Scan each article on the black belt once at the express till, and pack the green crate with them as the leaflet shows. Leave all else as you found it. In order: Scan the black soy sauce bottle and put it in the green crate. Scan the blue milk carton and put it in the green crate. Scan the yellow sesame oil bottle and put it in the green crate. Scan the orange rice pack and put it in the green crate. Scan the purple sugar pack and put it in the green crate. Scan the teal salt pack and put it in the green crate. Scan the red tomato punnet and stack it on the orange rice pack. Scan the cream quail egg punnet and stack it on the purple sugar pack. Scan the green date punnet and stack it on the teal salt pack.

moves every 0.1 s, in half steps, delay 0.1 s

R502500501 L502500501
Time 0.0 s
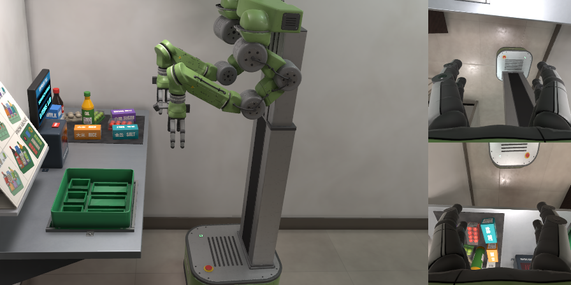C526 R459695740500600500516500401126t518426647i518574647m482574647r482426647e526660767 L478695661500600500484500599126t518574647i518426647m482426647r482574647e550660671

E490505
E466517
E432535
E399552
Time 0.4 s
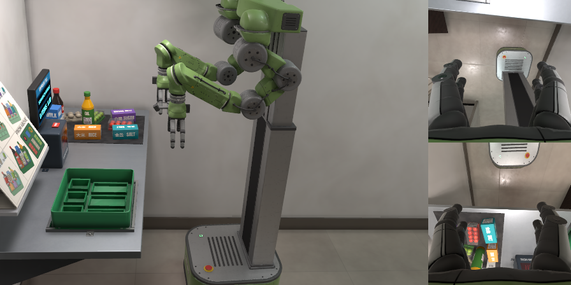C526 R459695740500600500516500401126t518426647i518574647m482574647r482426647e526660767 L478695661500600500484500599126t518574647i518426647m482426647r482574647e550660671

E377564
E369567
E379562
E405549
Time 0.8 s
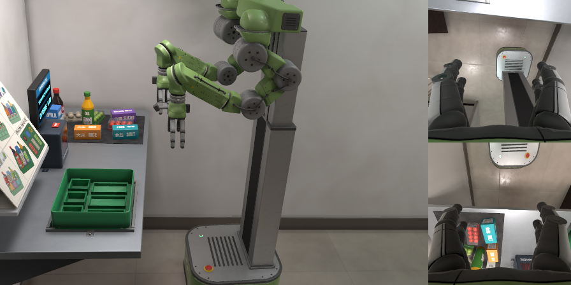C526 R459695740500600500516500401126t518426647i518574647m482574647r482426647e526660767 L478695661500600500484500599126t518574647i518426647m482426647r482574647e550660671

E441530
hold
hold
hold
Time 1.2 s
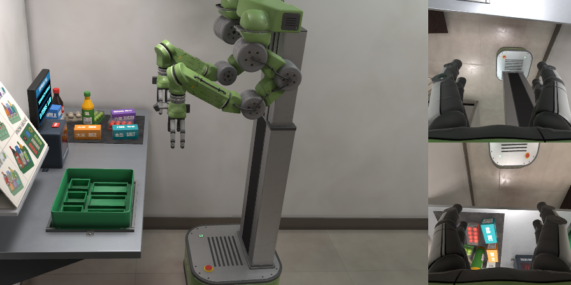C526 R459695740500600500516500401126t518426647i518574647m482574647r482426647e526660767 L478695661500600500484500599126t518574647i518426647m482426647r482574647e550660671

hold
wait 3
B506503506
B517509517
B529517530
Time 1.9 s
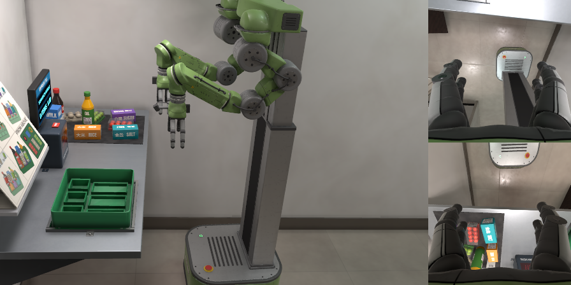C526 R459695740500600500517500401126t518426647i518574647m482574647r482426647e525660766 L479695661500600500483500599126t518574647i518426647m482426647r482574647e549660670

B538523541
B547528550
B552531555
B555534558
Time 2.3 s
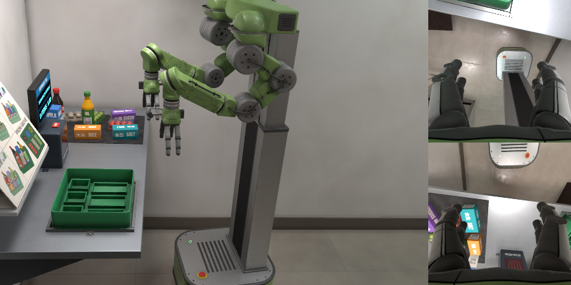C526 R444695718500600500528500404126t518426647i518574647m482574647r482426647e506660751 L472695641500600500472500596126t518574647i518426647m482426647r482574647e542660658

B554534558
B551531555
B546528550
B538523541
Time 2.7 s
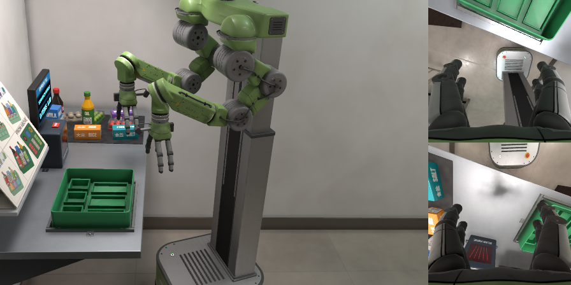C526 R426695680500600500543500410126t518426647i518574647m482574647r482426647e483660725 L467696610500600500457500590126t518574647i518426647m482426647r482574647e533660639

B528516530
B517509518
hold
hold
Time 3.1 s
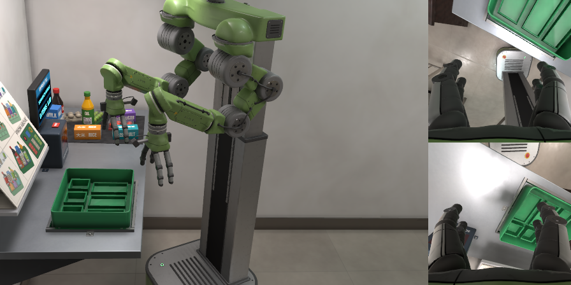C526 R419695658500600501552501414126t518426647i518574647m482574647r482426647e472660709 L467696592500600501448499586126t518574647i518426647m482426647r482574647e530660628

hold
hold
hold
hold
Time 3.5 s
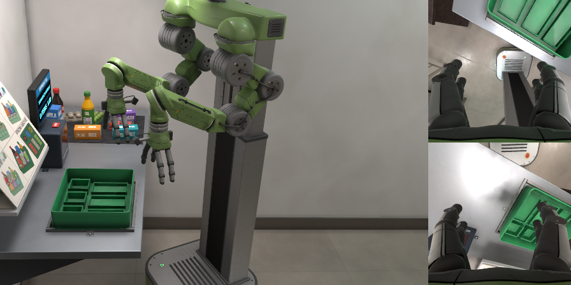C526 R420695660500600500552500415126t518426647i518574647m482574647r482426647e472660708 L468695594500600500448500586126t518574647i518426647m482426647r482574647e530660628

hold
hold
hold
R483500508500502500500t500502500i500499500m500499500r500501500 L487506495
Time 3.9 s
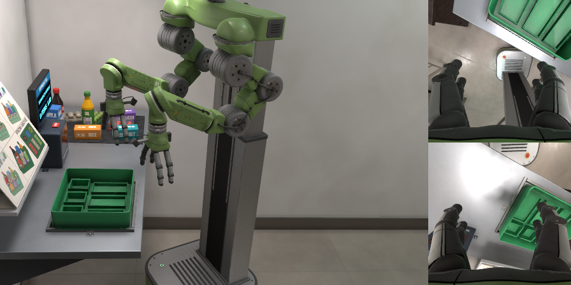C526 R419695659500600500552500415126t518426647i518574647m482574647r482426647e472660708 L467696592500600500448500586126t518574647i518426647m482426647r482574647e530660628

R459502510500504500500t500507500i500493500m500493500r500507500 L468516483
R427500514500506500500t500512500i500488500m500488500r500512500 L446530467
R406496522500508500500t500511500i500489500m500489500r500511500 L433538453500498500500
R399488535500510502500t500509499i500490499m500489499r500510499 L433540441500494502500e434522461
